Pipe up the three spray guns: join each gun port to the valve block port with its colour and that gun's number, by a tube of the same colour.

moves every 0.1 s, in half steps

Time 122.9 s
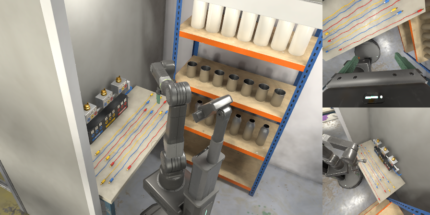C541 R517780590500600500576500565110e525699501

hold
B500496503
B500487510
R501500501 B500474520
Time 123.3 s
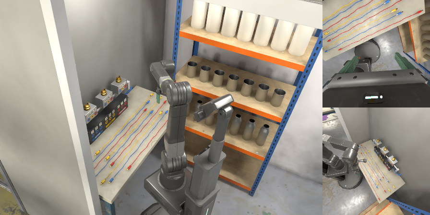C541 R517780591500600500574500567110e526699502

B500462530
B500452538
B500444544
B500439548
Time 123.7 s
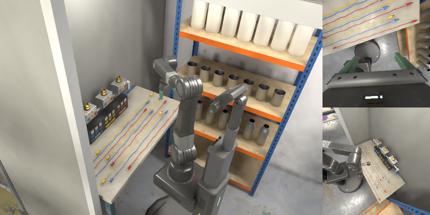C541 R520780601500600500567500574110e539699514

B501437549
B501438549
B501441547
B501447542
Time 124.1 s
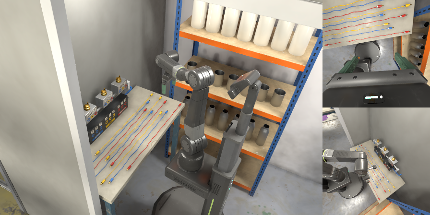C541 R523780618500600500554500584110e554699532

B500456535
B500466527
B500478518
B500491508
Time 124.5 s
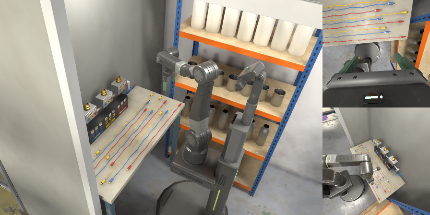C541 R523780626500600500548500588110e561699544

hold
hold
hold
hold
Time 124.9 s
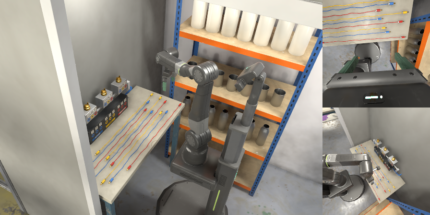C541 R522780625500600500548500588110e561699544

hold
hold
R487496504501498504460
R469494511504498510460
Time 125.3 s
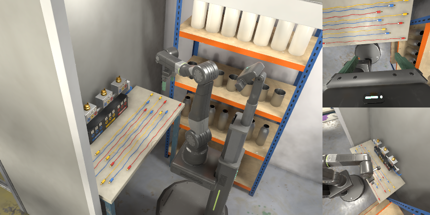C541 R520780626498600501547501588110e561699545

R444490520509496517460
R424486529511492523500
R405484536513490527460
R397482539514490531460
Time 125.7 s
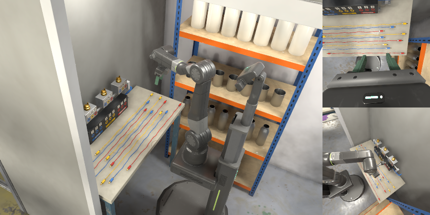C541 R503777633480598508542501591047e558699548

R395480540514490531466
R400480539514492531500
R411482533514492528500
R428482527510494524500
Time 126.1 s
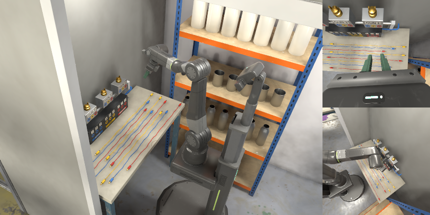C541 R482773640460590515536500593024e553700553

R451488519509494517500
R469492511506496511500
R486494503
hold
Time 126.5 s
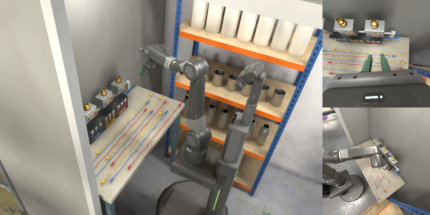C541 R476772643453587517534500594024e551701555

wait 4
R501498496
hold
hold
hold
R501502499
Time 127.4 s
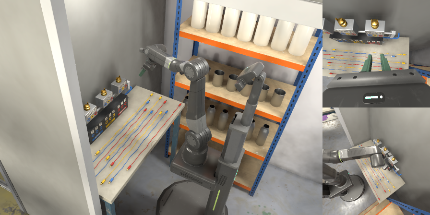C541 R476772642453587517534500594024e551701555

R501510499e500510500
R501522499e500524500
R501532499e501536499
R501540499e500540500
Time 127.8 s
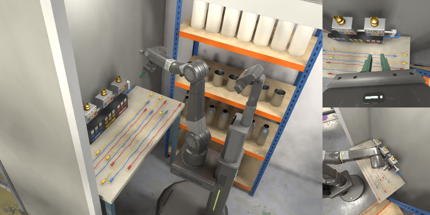C541 R476777643453587517534500594024e551705555

R500550497e499542501
R500550497e499542501
R501542499e500542500
R501538499e500542500
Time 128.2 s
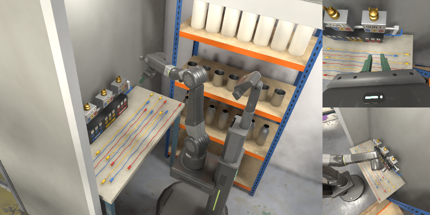C541 R476787642453587517534500594024e551714555

R501540499e500542500
R500540497e500542500
R500540497e500542500
R501542499e500542500
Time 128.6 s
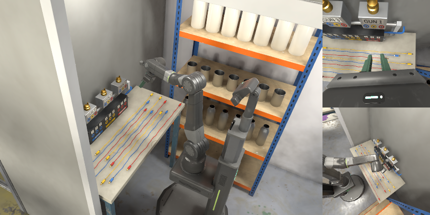C541 R476796642453587517534500594024e551723555

R501542499e500542500
R501540499e500542500
R500538497e500542500
R501538499e500542500
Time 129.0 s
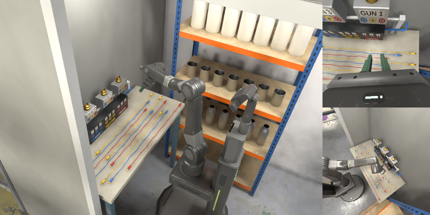C541 R476805642453587517534500594024e551733555

R500540500e500542500
R500542500e500542500
R500542497e500542500
R500536497e501542499
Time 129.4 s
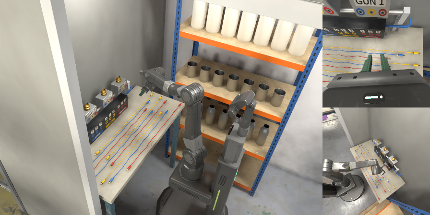C541 R476815642453587517534500594024e551742555

R501524499e503540497
R501512499e503524497
hold
hold
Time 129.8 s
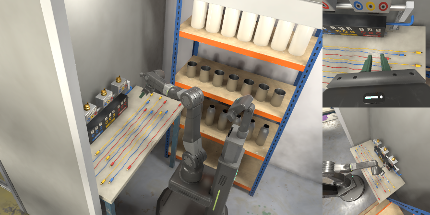C541 R476818642453587517534500594024e551747555

hold
hold
hold
R504500510500502500500
R507502524500506500500
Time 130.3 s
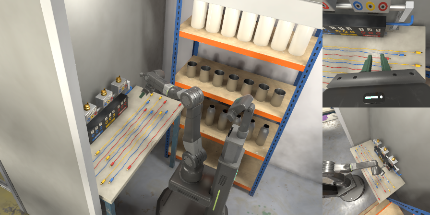C541 R477818643453587517534500594024e551747555

R513506538500516500500
R516508547497528500500
R517510548497534500500
R517512545499536499500
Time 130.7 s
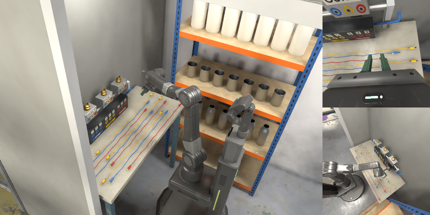C541 R479820652456587522548501588024e548748559

R517514542499536499500
R519514541497536500500
R519516541496536499500
R519516541497536497500
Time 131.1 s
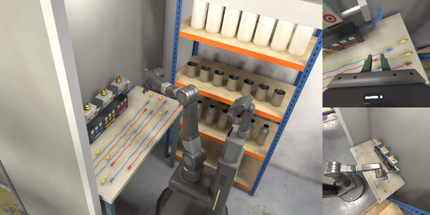C541 R483823662466588532572503569024e545750564

R519518538499536499500
R519518538499534499500
R520520537497534500500
R517520537497536500500
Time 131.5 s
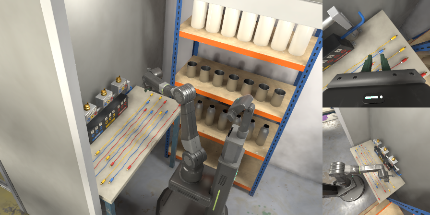C541 R487827670475589537586503551024e542752569

R517520537499536499500
R519522535499536499500
R519522535499536499500
R519520535499536499500
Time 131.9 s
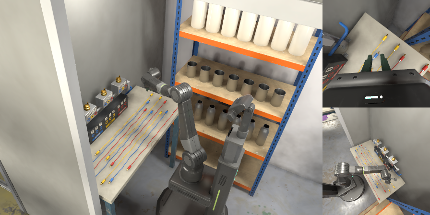C541 R491833680488590541597503522024e537756576

R520524534496536499500
R519524532497536500500
R516524532499534499500
R514524531499534499500
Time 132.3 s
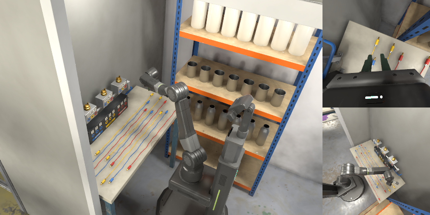C541 R494838688499591541600503495024e533760583

R514526531496536499500
R514526531497536500500
R513528530499536499500
R511530528499534499500
